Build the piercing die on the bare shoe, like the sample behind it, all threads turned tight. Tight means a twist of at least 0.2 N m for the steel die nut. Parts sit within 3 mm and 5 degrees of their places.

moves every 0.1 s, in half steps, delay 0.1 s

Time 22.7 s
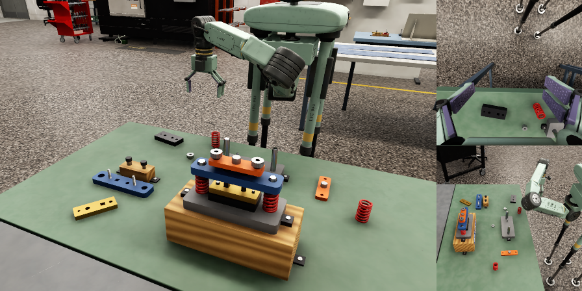C528 R487597541500600500593500462120e548557477

hold
B503497498
B510491495
B520482489
B529473484
B536467481
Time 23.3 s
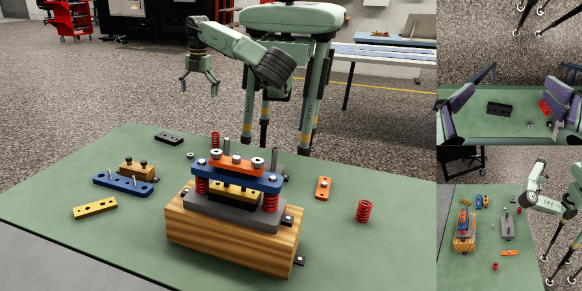C528 R479597540500600500592500460120e541557475

B540464479
B540463479
B539464479
B534468482
B526476485
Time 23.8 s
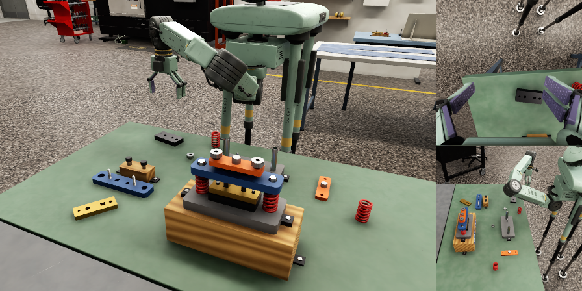C528 R446597537500600500588500453120e499557467

B516485491
B507494496
hold
hold
hold
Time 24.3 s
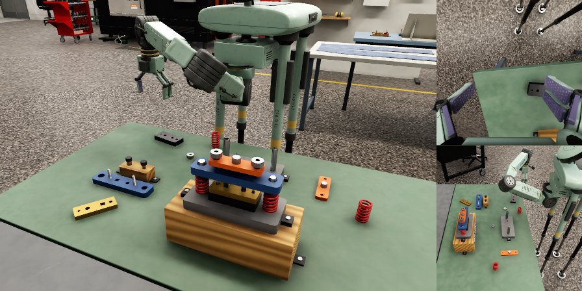C528 R440597537500600500587500451120e491557466

hold
hold
hold
R503502495500494500460
R507506488500484500460
R511510477500470500460
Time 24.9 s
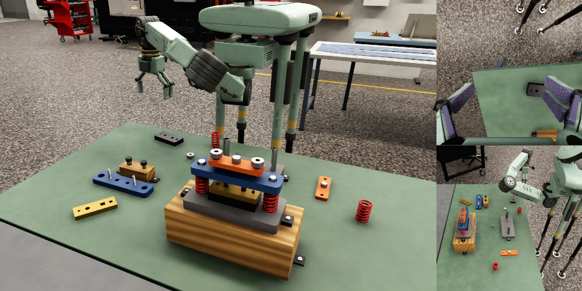C528 R440598536500600500589500454119e492557466

R517514466500456500460
R524520454500442500460
R528522447500434500460
R530524444500430500500
R529524445500430500500e566520485
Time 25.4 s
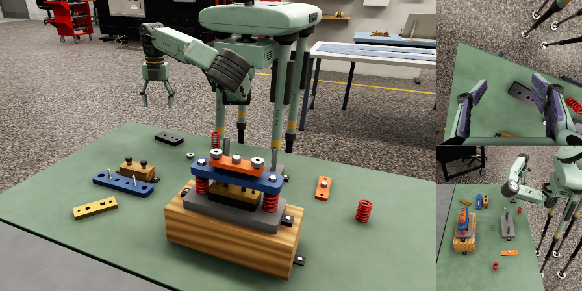C528 R446603523500600500600500507074e512555462

R528524444500428500500e564526486
R528524444500430500500
R528522447498432499500
R528520447498434499500
R524520454500442500500e557508505
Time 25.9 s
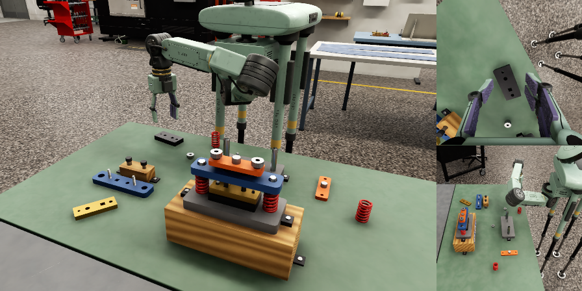C528 R454609509500600500575500566062e531558462

R518518464500454500500e534528494
R510520478500470500500e515530490
R504522489500486500500
R502518497
R501512498
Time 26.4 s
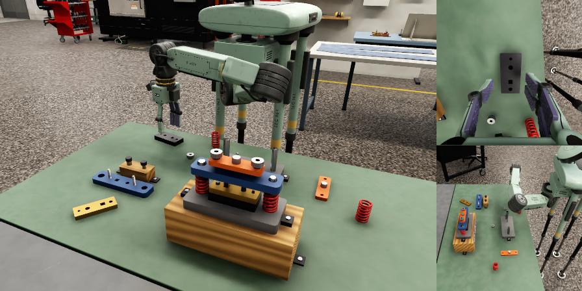C528 R457615503500600500557500583062e536563460

R500504500
hold
hold
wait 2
R498512503
R495526509
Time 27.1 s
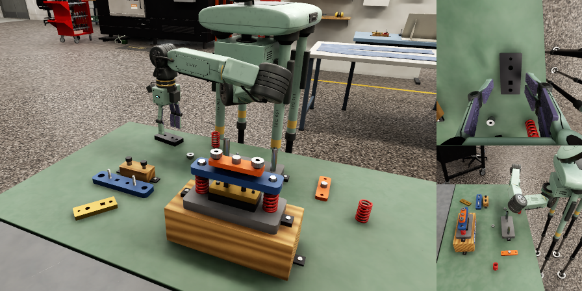C528 R457615503500600500557500582062e536563460

R495536509
R497540505
R498532503
R499520502
R500510500
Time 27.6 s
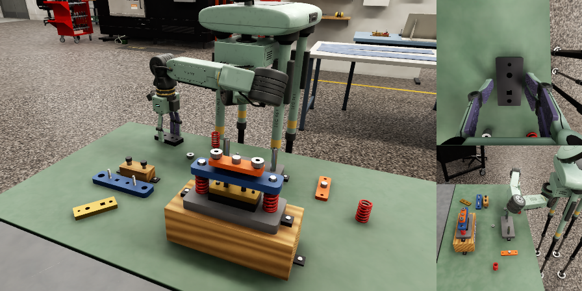C528 R456624505500600500557500582062e534566459

hold
hold
R500498500500500500476
hold
R500500500
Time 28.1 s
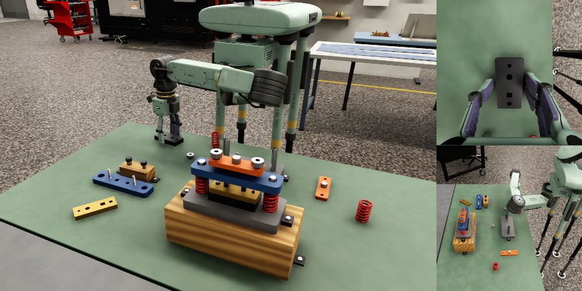C528 R456625505500600500557500582060e534566459

hold
hold
hold
hold
hold
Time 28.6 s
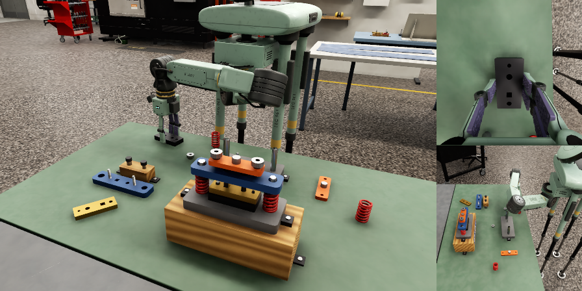C528 R456625505500600500557500582047e534566459

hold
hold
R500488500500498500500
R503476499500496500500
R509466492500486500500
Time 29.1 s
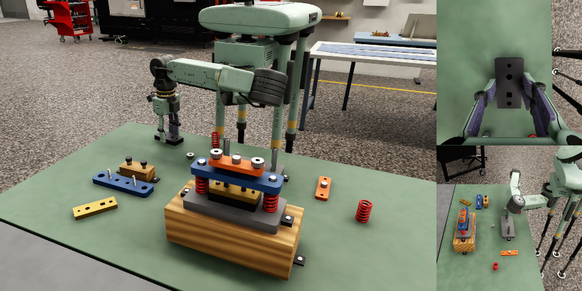C528 R456624505500600500556500583047e534566459

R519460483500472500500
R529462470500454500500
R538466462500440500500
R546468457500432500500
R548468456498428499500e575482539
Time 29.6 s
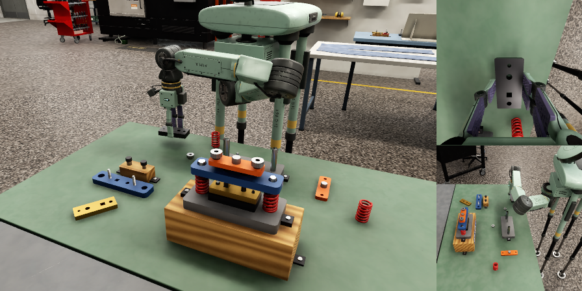C528 R463615498499600500521500598047e545561464

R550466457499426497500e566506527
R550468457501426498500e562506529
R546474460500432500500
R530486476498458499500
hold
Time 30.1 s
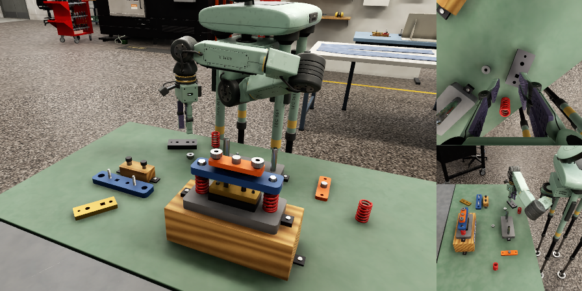C528 R476607487499600500458500591038e564559473

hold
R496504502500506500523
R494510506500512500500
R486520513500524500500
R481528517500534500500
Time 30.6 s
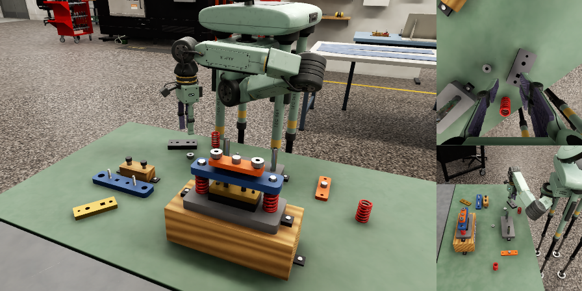C528 R475608488500600500462500592045e564559474

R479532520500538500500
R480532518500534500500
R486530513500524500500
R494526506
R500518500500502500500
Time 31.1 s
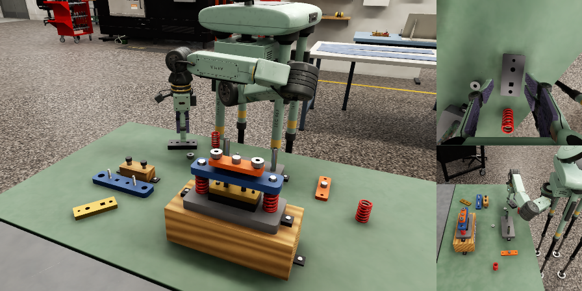C528 R471616492500600500489500599061e558564468

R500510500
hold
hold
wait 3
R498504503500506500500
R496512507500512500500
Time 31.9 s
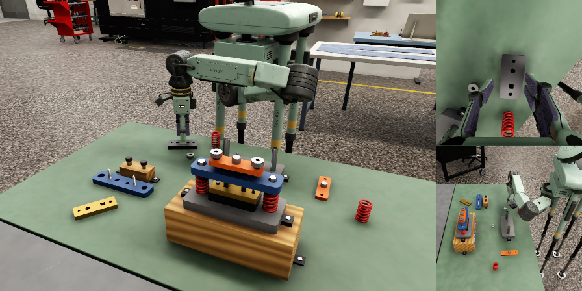C528 R471618492500600500489500599061e557565467

R493524508500510500500
R495530504500506500500
R499526502
R502516501500502500500
R500508500
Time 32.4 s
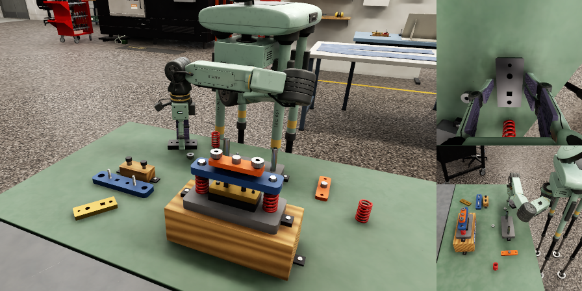C528 R470624493500600500496500600061e556568466

hold
hold
R500500500500500500477
hold
hold
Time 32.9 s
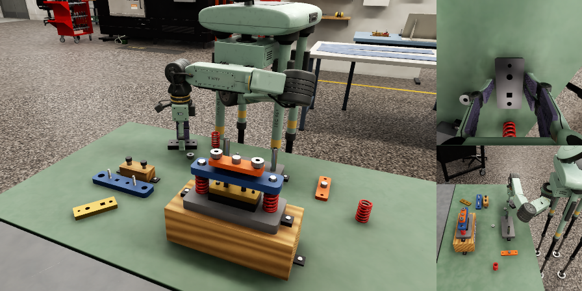C528 R470625493500600500496500600058e556568465

hold
hold
hold
hold
hold
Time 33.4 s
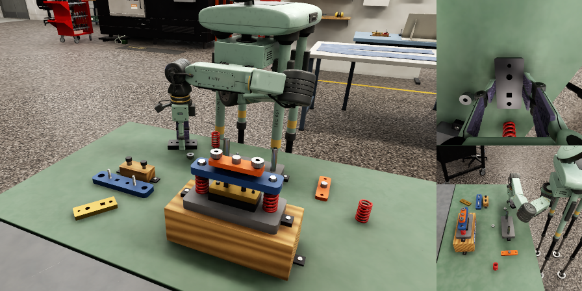C528 R470625493500600500496500600047e556568465

hold
hold
R500486500
R503474499500496500500
R508460493500486500500
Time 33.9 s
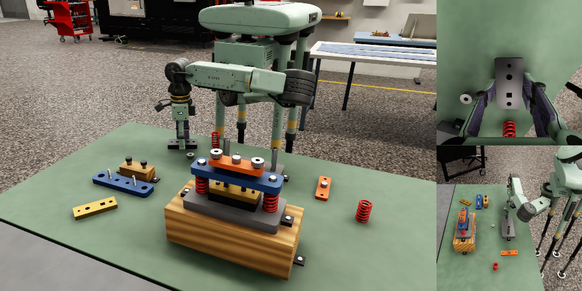C528 R470624493500600500496500600047e556568465

R520450486500474500500
R532446477500456500500
R540446470500442500500
R548446465500432500500
R549448464500430500500
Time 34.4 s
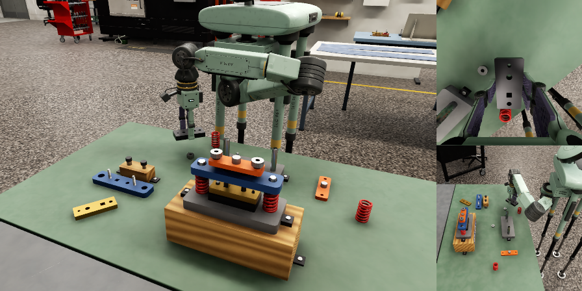C528 R477611488500600500460500591047e565561473

R549454464500430500500
R549460464499430497500
R549464464499430497500e536490542
R549464464500430500500e533508531
R549470464500430500500e533518524
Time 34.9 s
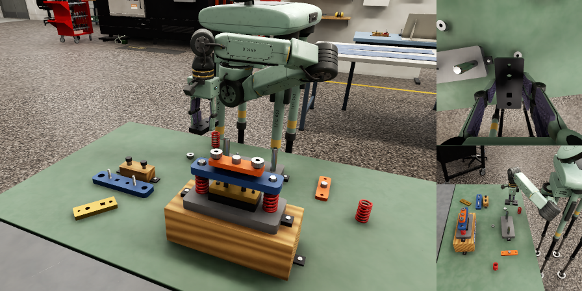C528 R491600478500600500412500547047e578555488

R552476463500428500500e529514526
R550486462498428499500e530500536
R549494464498430499500e526490543
R549498464500430500500e524500535
R549496464500430500500e522508526
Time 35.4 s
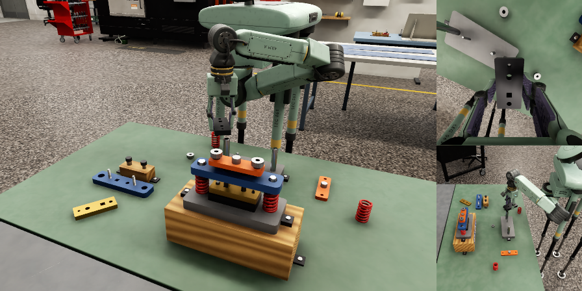C528 R504597468500600500401500483047e586557497

R549496464501430498500e517496531
R549496464499430497500e515494530
R551496465498428499500e514500527
R549498464500430500500e515504522
R541500469500440500500e510496522
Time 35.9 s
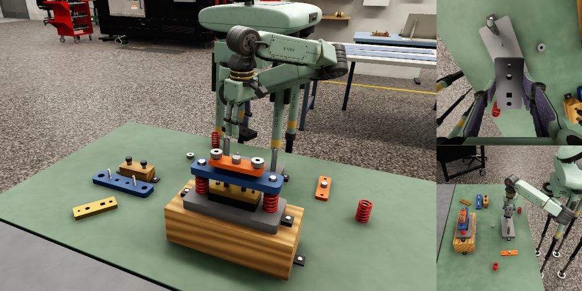C528 R518597458500600500433500426047e591558504

R533504475500452500500
R521520484498468499500
R512538491498482499500
R504546498
R502544501
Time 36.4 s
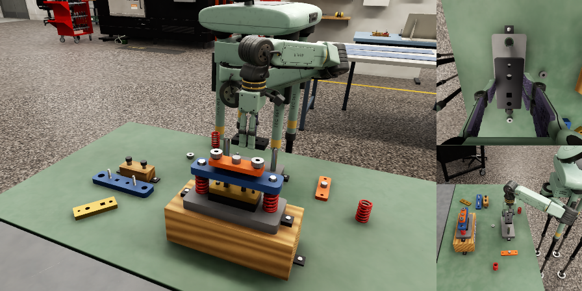C528 R524603453500600500461500408047e593558509

R499530502
R500516500
hold
hold
hold
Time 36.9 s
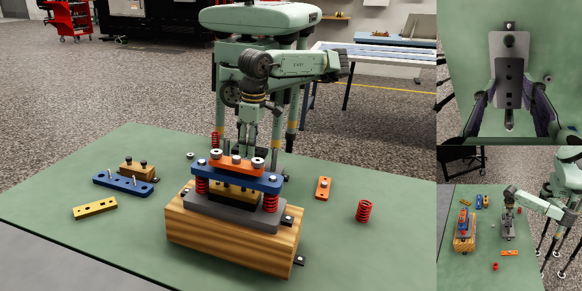C528 R524610453500600500460500408047e595561509

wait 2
R500502500
R500506500
R502508501
R502508501
R500514500
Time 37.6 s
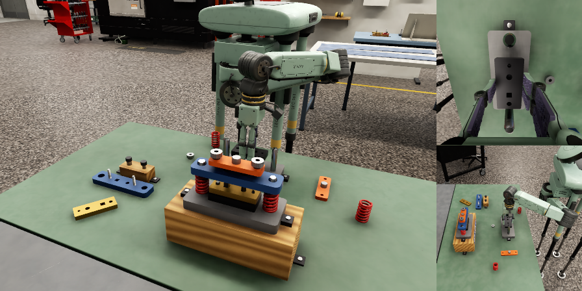C528 R524612453500600500460500408047e595562508

R500520500
R500526500
R499526502
R499520502
R500514500
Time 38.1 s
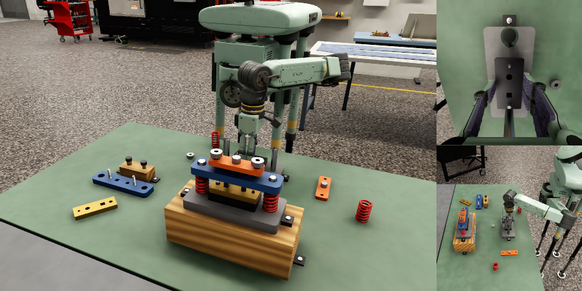C528 R524618453500600500460500408047e596564508

hold
hold
R500502500500500500510
hold
hold
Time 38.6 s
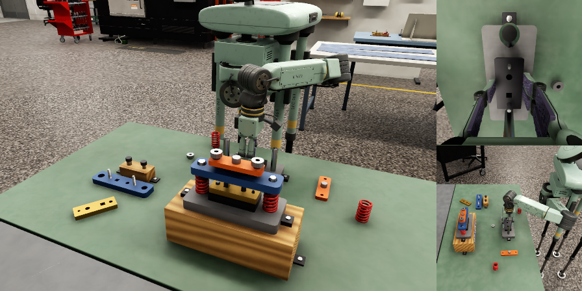C528 R524620453500600500460500408051e596565508

hold
hold
hold
R500486500
R500468500500500500493
R498444499e492484498
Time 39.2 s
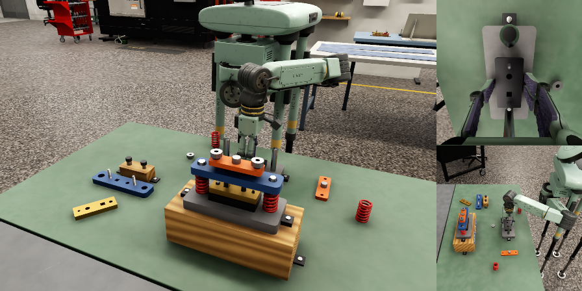C528 R524618453500600500460500408058e596564508

R490426497500504500500
R472416488500518500500
R453420477500530500500
R435448469503542499500
R420478463500552500500
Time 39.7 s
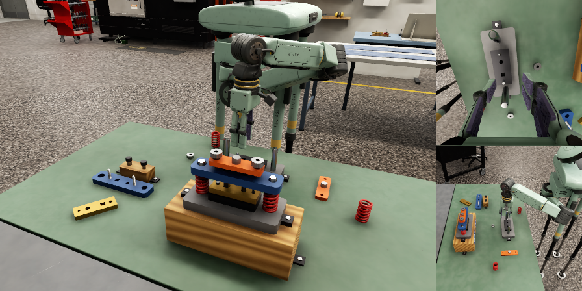C528 R517599450500600500447500415050e590558503

R405502456500560500500
R398514452500564500500
R396518451500566500500
R397520450499566502500
R395522450499566502500
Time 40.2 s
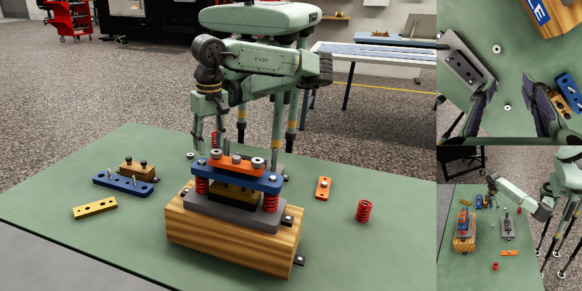C528 R492600438500600501410501457051e572559480

R396522451497564501500
R398520452497566501500
R395522450499568502500
R396522451499564502500
R396522451496566502500
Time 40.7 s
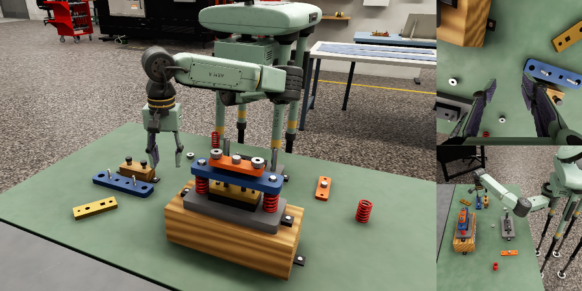C528 R464605425501600501401500516050e546564463

R399522451496566502500
R399522451497564501500
R401528452497564501500
R402532454497562501500
R417530459497552501500
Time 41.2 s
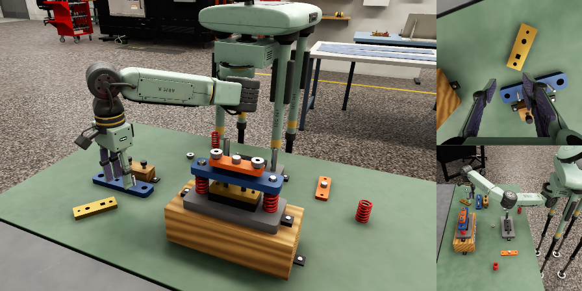C528 R435612411501600501431500573050e510571456

R434526466497544501500
R458526478497528501500
R478528487497516501500
R492522493
R498512496
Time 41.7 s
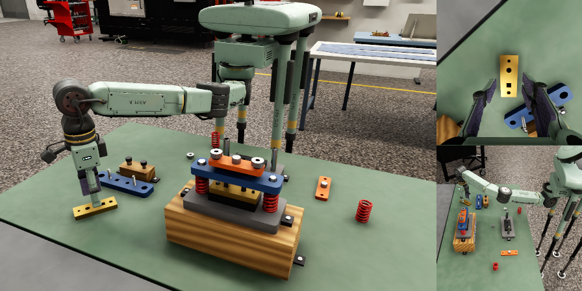C528 R425618406501600500451500587051e496574458

hold
R500502500
hold
hold
R500508500
R500514500
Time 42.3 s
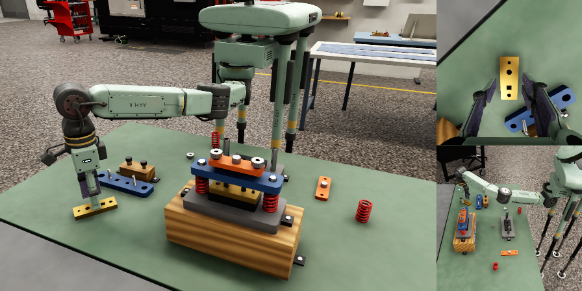C528 R424619406500600500450500587051e496575458

R500522500
R500524500
R500520500
R501512498
hold
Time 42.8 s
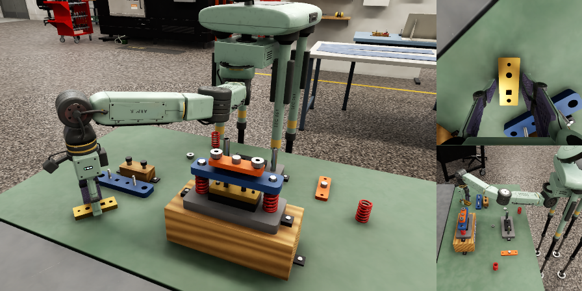C528 R424624406500600500450500587051e497577457

R500502500
R500500500500500500478
hold
hold
hold
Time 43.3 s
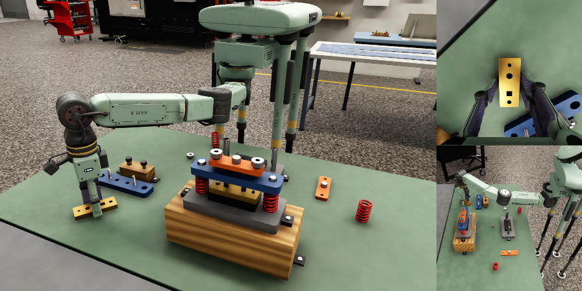C528 R424625406500600500450500587043e497578457

hold
hold
hold
hold
hold
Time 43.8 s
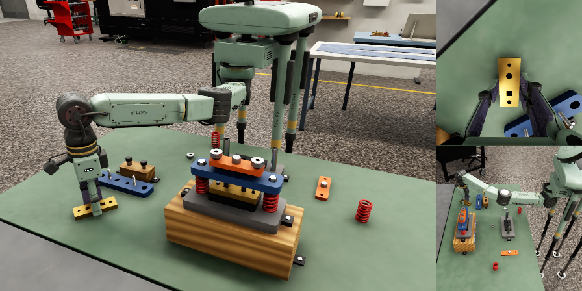C528 R424625406500600500450500587037e497578457

hold
R500486500
R503472502500496500500
R517456510500488500500
R538446518500476500500
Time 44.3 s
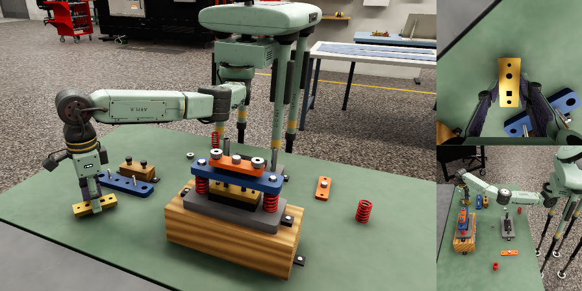C528 R425622406500600500449500586037e497576457

R561438526500462500500
R578440536502452501500
R590452543502444501500e607478500
R599466548502436501500e617486506
R602474548503436499500
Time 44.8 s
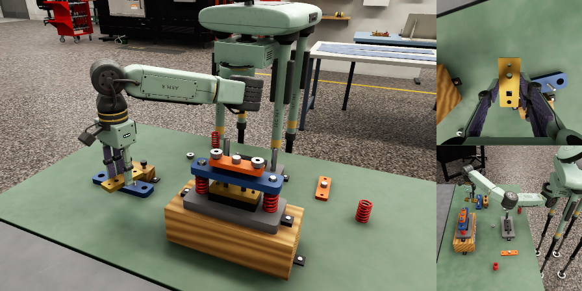C528 R444608415500600499419500558037e518569457

R605476550503434499500
R604476549503434499500
R604478549503432499500
R602476548503434499500
R605478550501434498500
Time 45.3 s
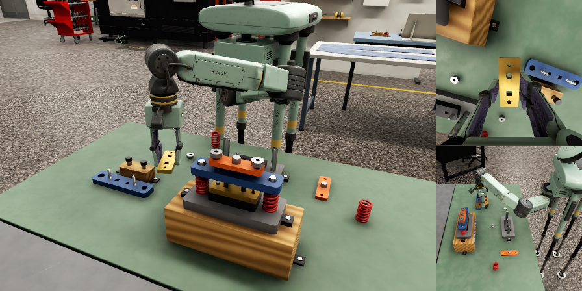C528 R471603428500600500400500501037e548564463

R604476549501434498500
R605476550502432501500
R604478549502434501500
R602482548503434499500
R602488548503434499500e576488588
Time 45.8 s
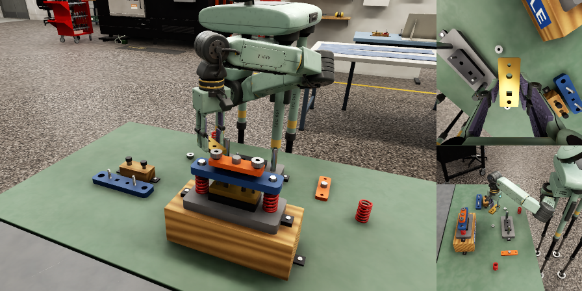C528 R499597441500600499417499444037e574558482

R602494548500436500500e571496592
R593498543500442500500e561508582
R573502533503452499500e547516562
R550518522503466499500
R530536513500482500500
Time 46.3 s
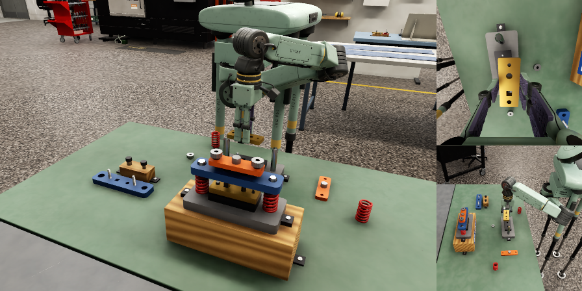C528 R522598453500600500457500410037e592559505

R513548505500492500500
R503550502
R500538500
R500520500
R500506500
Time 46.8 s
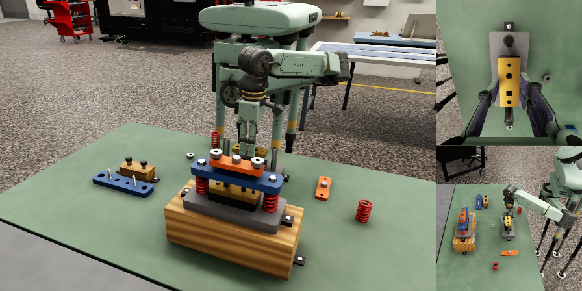C528 R524609453500600500460500408037e595563507

hold
hold
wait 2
R500502500
R500506500
R500510500
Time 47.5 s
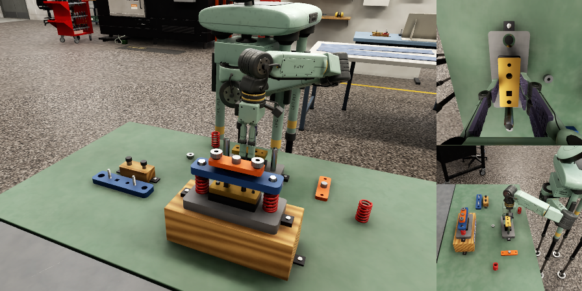C528 R524610453500600500460500408037e595564507

R502510501
R502512501
R500516500
R500516500
R500512500
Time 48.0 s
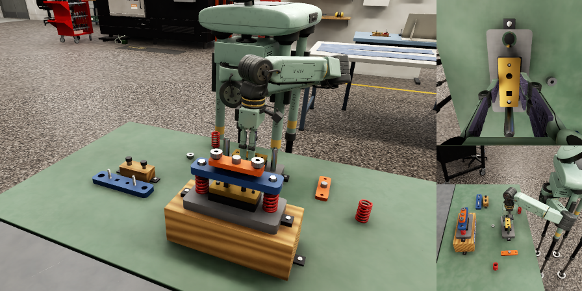C528 R524614453500600500460500408037e596566507

R500506500
hold
hold
R500502500500500500511
hold
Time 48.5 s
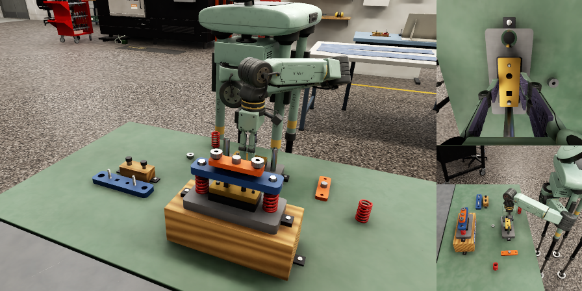C528 R524615453500600500460500408039e596566507

hold
hold
hold
hold
R500488500
R500472500500500500494
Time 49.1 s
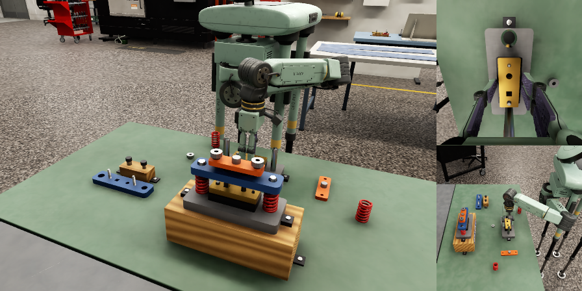C528 R524615453500600500460500408049e596566507

R505448496
R511430490e493478500
R524430479
R537438468
R555464453
